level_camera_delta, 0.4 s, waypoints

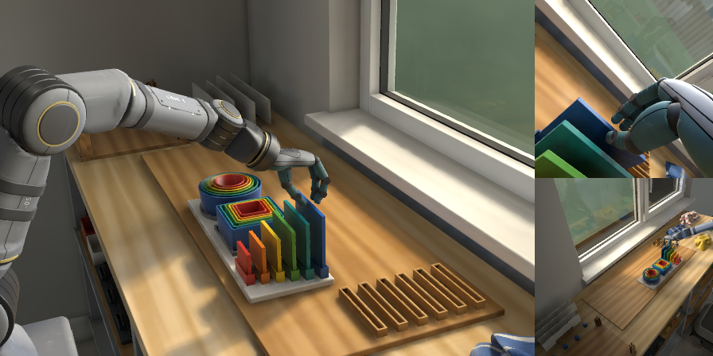R 48 503 1081, 25 97 7, 92 -26 31, 10, tips 12 27 104, 18 49 106, 4 50 106. Base. Camera 651, -2 39 92, 100 4 0

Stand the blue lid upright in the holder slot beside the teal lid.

R500480499500500500505t500498500i500503500m500503500 B500499500
